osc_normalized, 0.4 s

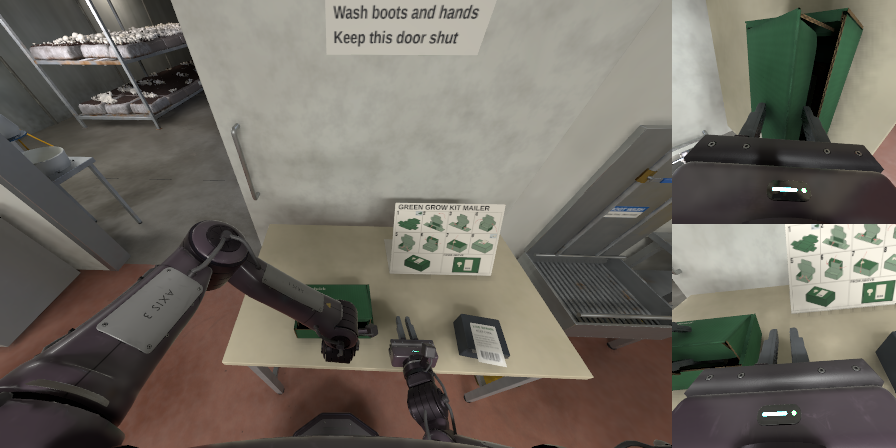R 402 -202 142, 96 -2 -29, -2 -100 -1, 16. L 439 -10 110, 66 -1 -75, -75 1 -66, 51. Base. Head 0 45. Camera 135 -3 819, 71 0 -71, 0 -100 0

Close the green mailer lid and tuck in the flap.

[0.000, 0.002, 0.001, 0.000, 0.000, 0.000, 0.70, -0.067, 0.001, 0.011, 0.005, 0.619, 0.002, -0.22, 0.000, 0.000, 0.000, 0.000, 0.000]
